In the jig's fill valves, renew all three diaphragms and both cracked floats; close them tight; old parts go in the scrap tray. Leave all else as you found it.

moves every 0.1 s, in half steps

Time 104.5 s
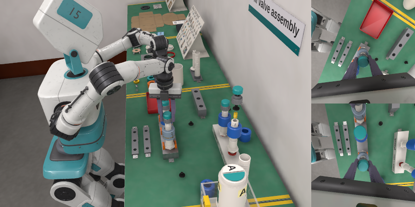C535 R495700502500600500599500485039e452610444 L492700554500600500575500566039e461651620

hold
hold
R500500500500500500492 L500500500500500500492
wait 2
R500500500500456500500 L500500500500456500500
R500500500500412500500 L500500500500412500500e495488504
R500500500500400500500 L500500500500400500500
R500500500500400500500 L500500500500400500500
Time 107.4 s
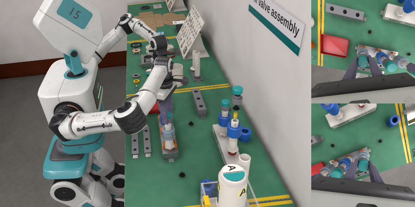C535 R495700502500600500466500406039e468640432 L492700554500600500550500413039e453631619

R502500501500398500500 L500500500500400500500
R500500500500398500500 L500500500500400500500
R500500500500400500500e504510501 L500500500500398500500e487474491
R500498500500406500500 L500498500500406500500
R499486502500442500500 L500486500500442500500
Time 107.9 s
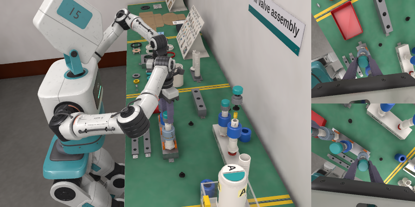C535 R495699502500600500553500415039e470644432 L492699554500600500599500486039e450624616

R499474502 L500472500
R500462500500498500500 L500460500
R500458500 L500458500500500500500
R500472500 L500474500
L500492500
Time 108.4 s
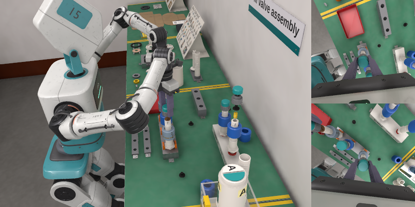C535 R495691502500600500556500417039e469640434 L492691554500600500599500489039e448621616

hold
hold
R492488480 L510486514
R485480458 L524478529
R479504439 L540504547
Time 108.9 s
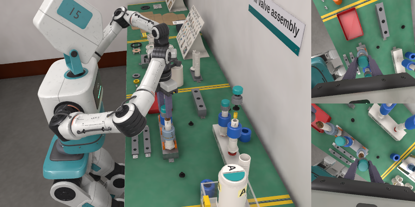C535 R493688496500600500556500417039e467640430 L495688559500600500599500489039e448621617

R474538426e466524426 L552542563e506526523
R477566428e465534424 L555566565e510534524
R478578436 L551574560e515540520
R482588449 L546584554e514542519
R487592459 L541588550e517544514
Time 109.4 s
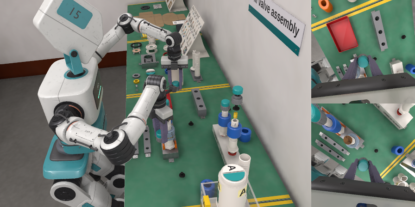C535 R488706479500600500556500417039e458650411 L508706574499600500599501489039e452632622

R488596468 L535592544e515544513
R490598476 L531596536e516544509
R493602483 L526600530e518548505
R496602488 L522602525e518548503
R498594492 L513600516e518548498
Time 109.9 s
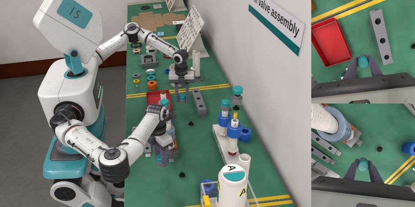C535 R485737473499600500556501417039e454662405 L517736584499600500599501489039e457645624

R499584494 L507590507e515542496
R499560497 L503564502e509530497
R500534500499500497513 L502538501499500497513e506518499
R499514502 L500516500
R499504502 L500504500500500500500
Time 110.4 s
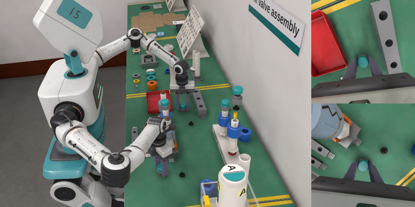C535 R485749472500600500556500417039e455668405 L517749585501600500599499489041e459652623

hold
hold
hold
R500494500 L498494499
R501470498 L500476500
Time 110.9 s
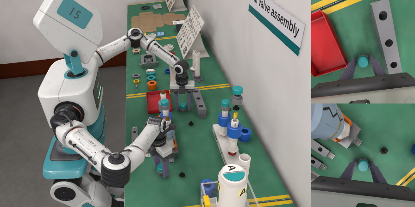C535 R485748473500600500556500417052e455668405 L517748585500600500599500489052e459652623

R501442498 L500456500
R499424502500506500500 L500450500
R499414504499512502500 L500454500
R502406508501518503500 L500472500
R501402516502524501503
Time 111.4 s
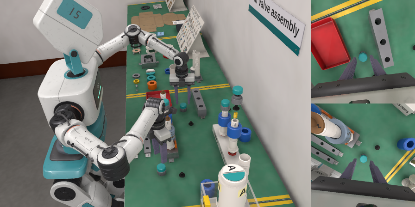C535 R485724474500600500546500411052e454660405 L517737585500600500599500489052e457648624

R503404524500526500500e516452526
R506406533499526502500e522446535
R506410543500526500500 L499502502
R508416552500528500504
R508422562500526500500
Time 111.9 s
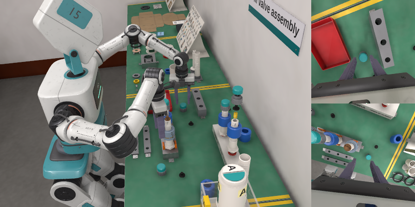C535 R487701484500600500524500403056e460647415 L517737585500600500599500489052e457648625

R510430570500526500500 L500500500
R511440578500526500500
R514450585500526500500e525456583
R515460591500526500500e520460587
R514472595500526500500e518468590
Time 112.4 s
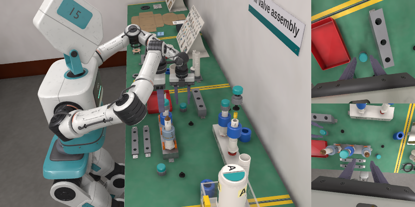C535 R491684509500600499496499400056e468635437 L517737585500600500599500489052e457648624

R515490598501526498500
R514506595501524498500
R511526571503522499500
R508538542503518499500
R505528518
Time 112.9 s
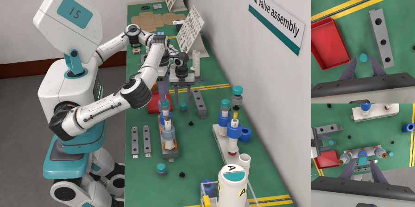C535 R493689528499600500476499403056e472633457 L517737585500600500599500489052e457647625

R501510506501502498500
hold
hold
R501516498
R500534500
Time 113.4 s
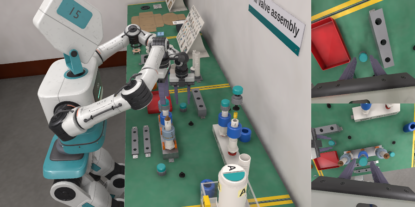C535 R494692528500600500476500403056e472635457 L517737585500600500599500489052e457647625

R498542499
R498542499
R500534500
R500526500500506500500
R500514500500544500500e496492499
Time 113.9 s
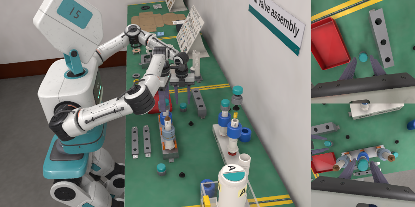C535 R493702528500600500469500405056e474639456 L517737585500600500599500489052e457647625

R500504500500582500500
R500498500500598500500
R500498500500600500500
R500500500500600500500
R500500500500594500500e490478500
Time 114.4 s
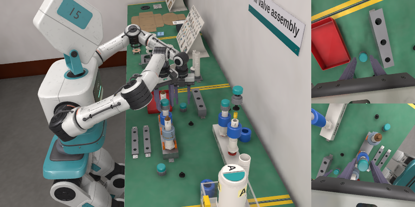C535 R493702528500600499405500468056e472634456 L517737585500600500599500489052e457648625

R500500500503558499500
R500500500501520498500
hold
R500500500500500500478
hold
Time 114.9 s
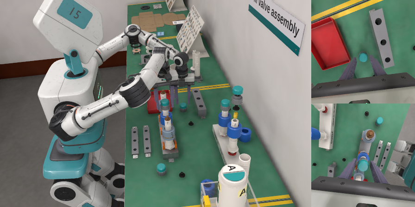C535 R493701528501600500401501485056e471632456 L517737585500600500599500489052e457648625

hold
hold
hold
hold
hold
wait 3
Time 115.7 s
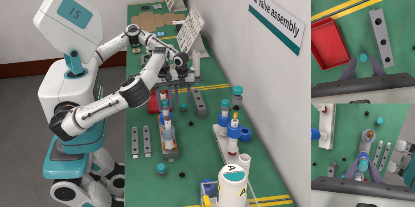C535 R493701528500600500401500485039e471632456 L517737585500600500599500489052e457648625

R500500500500492500492
R500500500500460500500
R500500500500426500500
R500500500499408502500
R500500500499404502500
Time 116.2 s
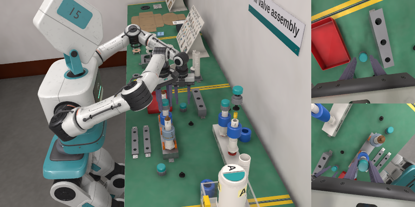C535 R494701528500600500419500441039e472636456 L517737585500600500599500489052e457648625

R500500500500406500500e504510501
R498500499500408500500
R498500499498406499500
R500500500497406501500
R500500500497408501500
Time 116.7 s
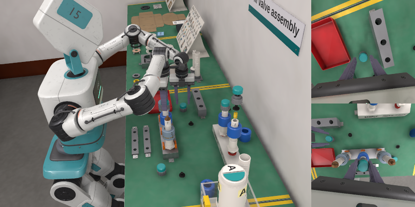C535 R493701528500600500496500400039e474640456 L517737585500600500599500489052e457648625

R500500500500408500500
R499500497500406500500
R500500500498406499500
R500500500498408499500e502506504
R500500500498414499511
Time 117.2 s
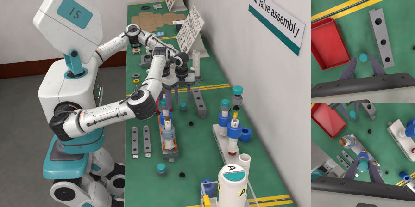C535 R493701528500600501575500434039e476644456 L517737585500600500599500489052e457648625

R501500498498446499500
hold
hold
R500500500500500500500
hold
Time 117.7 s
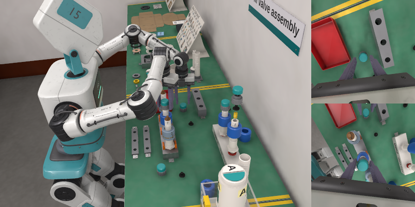C535 R493701528500600500589500454050e476645456 L517737585500600500599500489052e457648625

R500500500500508500500
R500500500500546500500
R500500500500586500500
R500500500500604500500
R500500500500608500500e494482498
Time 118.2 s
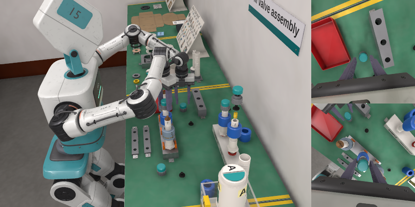C535 R493701528500600500552500414050e475643456 L517737585500600500599500489052e457648625

R500500500500608500500
R500500500500606500500
R500500500500606500500e492478502
R500500500502608501500
R500498500502608501500
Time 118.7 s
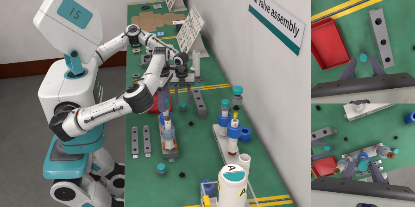C535 R493701528500600500453500412050e473638456 L517737585500600500599500489052e457648625

R500500500500608500500
R499500502500608500500
R499500502500606500500e489474502
R501498498500606500500
R500500500500608500500
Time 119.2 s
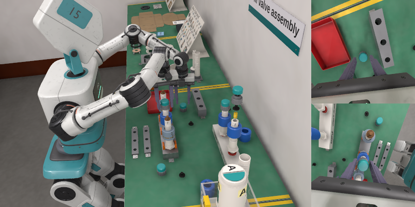C535 R493701528500600500401500485050e471632457 L517737585500600500599500489052e457647625

R500500500500608500500
R500500500500606500500e483472503
R500500500501606498500
R500500500501608498500
R500500500500608500500
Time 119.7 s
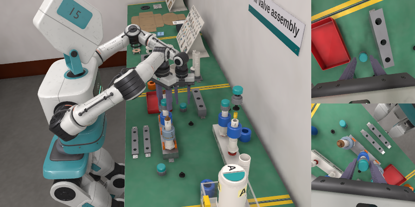C535 R493701528500600500445500584050e467625458 L517737585500600500599500489052e457648625

R500500500500606500500
R500500500500606500500e479470512
R500500500500608500500
R500498500500608500500
R500498500500606500500
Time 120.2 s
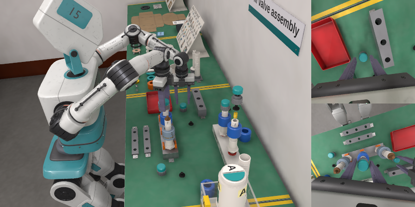C535 R493701528500600500544500590050e462617462 L517737585500600500599500489052e457648625

R500500500500606500500
R500500500500608500500
R500500500500608500500e471472524
R500500500500600500500
R500500500500560500500
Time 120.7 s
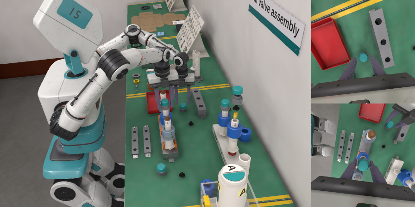C535 R493701528500600500600500510050e455610468 L517737585500600500599500489052e457648625

R500500500500520500500
hold
R500500500500498500484
hold
hold
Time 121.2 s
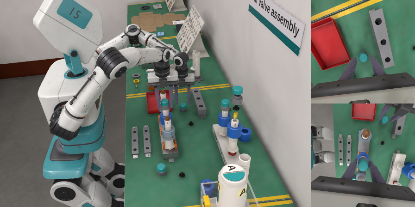C535 R493701528500600500600500501039e454610469 L517737585500600500599500489052e457648625

hold
hold
R500500500500500500492
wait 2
R500500500500454500500
R500500500500408500500
R500500500500394500500
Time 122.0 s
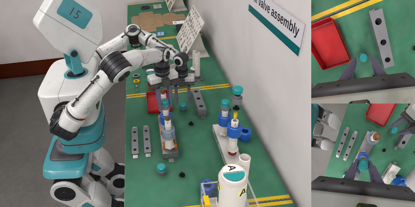C535 R493701528500600500589500545039e457612466 L517737585500600500599500489052e457648625

R500500500500394500500
R500500500500394500500
R500500500500392500500
R500500500500392500500e517524485
R500500500500394500500
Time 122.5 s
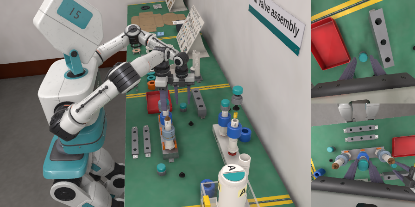C535 R493701528500600500507500600039e463620461 L517737585500600500599500489052e457648625

R500500500500394500500
R501500498500392500500
R501500498500392500500
R500500500498392499500e513520495
R500500500498392499500
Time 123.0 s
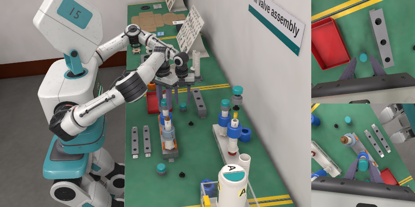C535 R493701528500600500418500557039e468627457 L517737585500600500599500489052e457648625

R500500500498394499500
R501500498500394500500
R501500498500392500500
R500500500498392499500e507516497
R500500500498392499500
